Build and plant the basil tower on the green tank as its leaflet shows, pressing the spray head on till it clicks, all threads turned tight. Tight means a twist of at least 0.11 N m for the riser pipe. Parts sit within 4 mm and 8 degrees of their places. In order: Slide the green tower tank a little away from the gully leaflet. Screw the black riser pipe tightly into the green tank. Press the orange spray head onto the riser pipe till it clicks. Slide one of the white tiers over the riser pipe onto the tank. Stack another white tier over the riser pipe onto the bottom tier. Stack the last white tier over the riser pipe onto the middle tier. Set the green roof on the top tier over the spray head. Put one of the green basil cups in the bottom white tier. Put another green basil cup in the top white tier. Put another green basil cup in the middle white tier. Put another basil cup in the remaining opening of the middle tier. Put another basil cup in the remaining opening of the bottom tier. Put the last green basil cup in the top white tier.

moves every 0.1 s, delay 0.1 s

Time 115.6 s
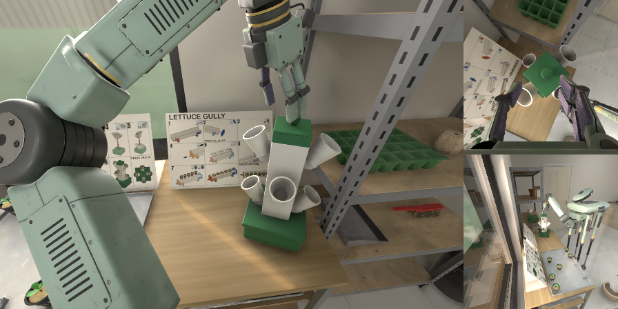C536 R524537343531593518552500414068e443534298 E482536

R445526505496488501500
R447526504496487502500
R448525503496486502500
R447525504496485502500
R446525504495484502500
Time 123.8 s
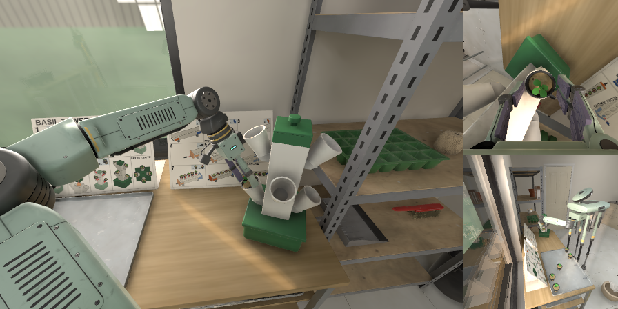C536 R512596350549586486461536585063e426546288 E482536

R498498500
R488488501501502500500
R475480502501504500500e494502492
R459484499502509500500
R447495495504514500500
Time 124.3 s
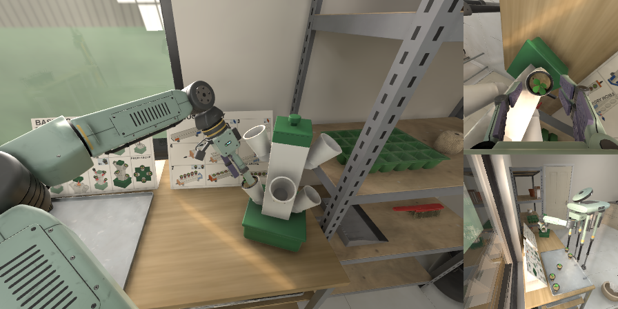C536 R507592351548586486463535586068e425546286 E482536

R441503493506519501500
R441505492506522502500
R441506492506524502500
R441507492507525502500
R440507491508526502500
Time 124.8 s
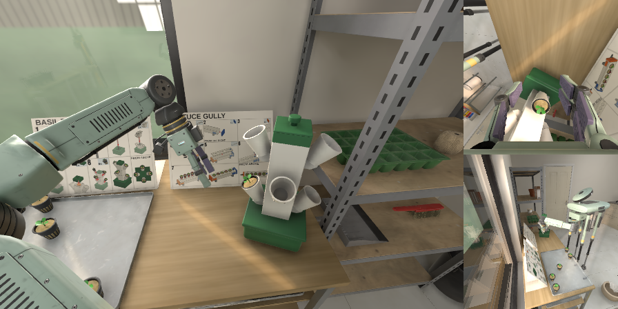C536 R479592347542589479492526596068e418553278 E482536

R440507491508527502500e492507487
R441506492508528502500e495500487
R441506492508529502500e497493486
R440506492508530503500e497493484
R441506492508530503500e498491484
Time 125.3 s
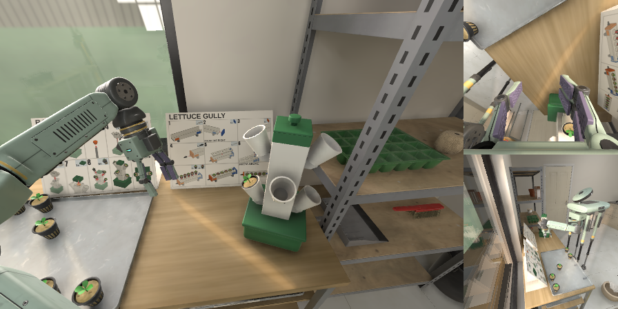C536 R448595343529593476538512592068e414555271 E482536

R440506493509530502500e498491483
R440506493509530502500
R440506493509530503500e496499483
R442507493509529503500e497497483
R440506493509529502500e497499484
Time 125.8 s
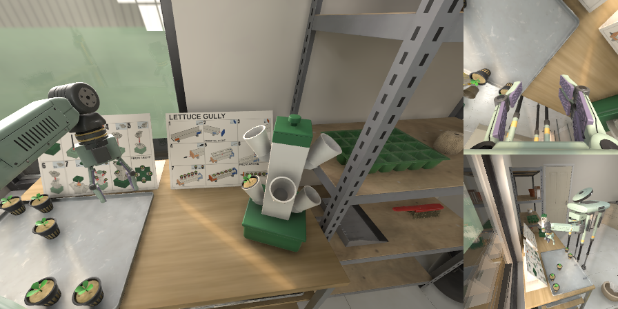C536 R418598339514597479579502562068e412554263 E482536

R441506493508528502500
R441506493508527502500
R441506493508526502500
R440506493508524502500
R441507493507522502500
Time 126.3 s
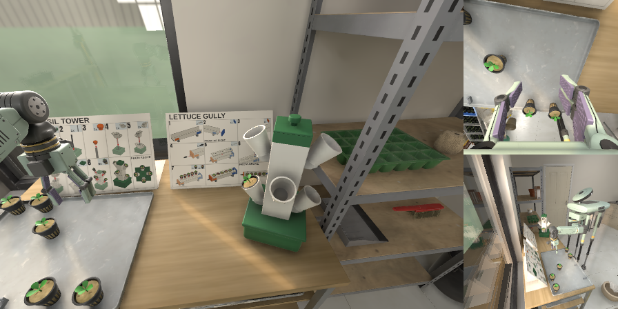C536 R388601335504599489598498518068e410556256 E482536

R443510494506520502500
R447513494505518502500
R462520496504513502500
R477524498503507502500
R491517501
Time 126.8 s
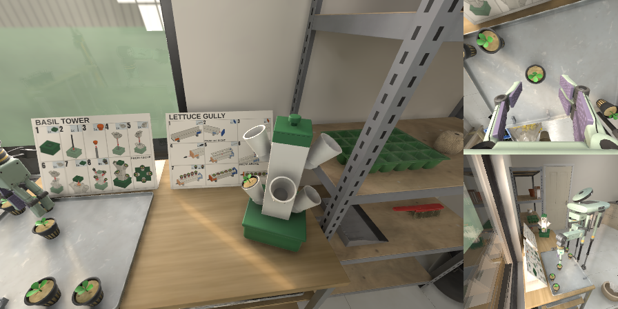C536 R361607331501600498599499485068e408562258 E482536

R498507501
R501501501500500500500
R500500500
hold
R500503500
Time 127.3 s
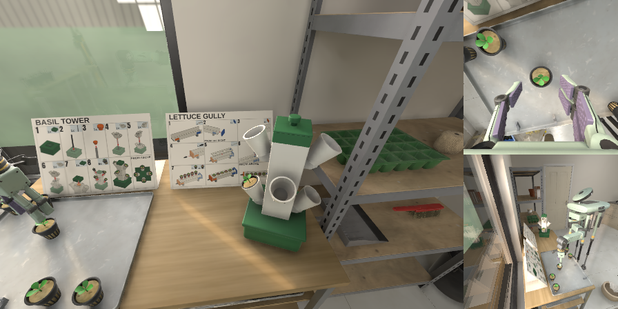C536 R358611331500600500598500483068e408565257 E482536

R501515500
R501529499
R501534499
R500529500
R501516501
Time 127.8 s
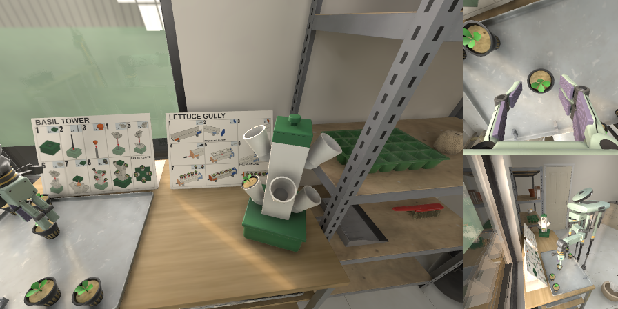C536 R359621331500600499599500483068e407569255 E482536

R500506500
hold
hold
R500500500500500500486
hold
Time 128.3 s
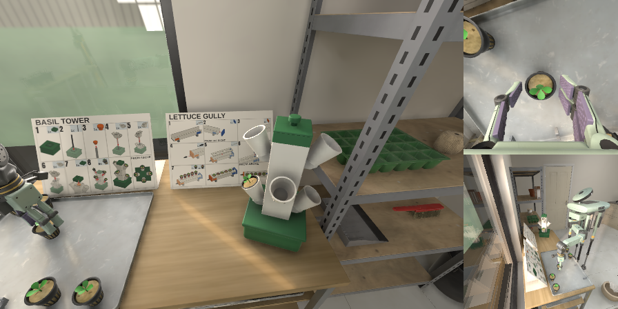C536 R359625331500600500599500483068e406571255 E482536

hold
hold
R500497500
R501484500
R503468501
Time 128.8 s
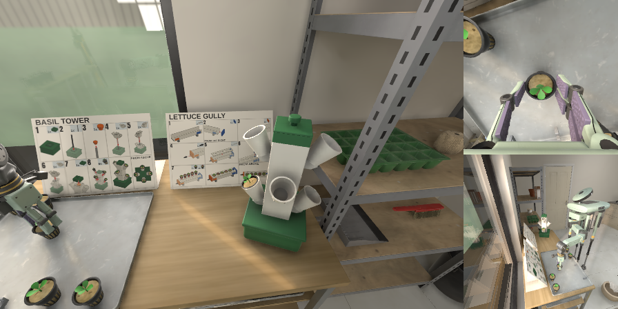C536 R359624331500600500599500483056e406571255 E482536

R512456502501503499500
R523454504502507498500
R535460505502511498500
R544469506503515497500
R548475507504517496500
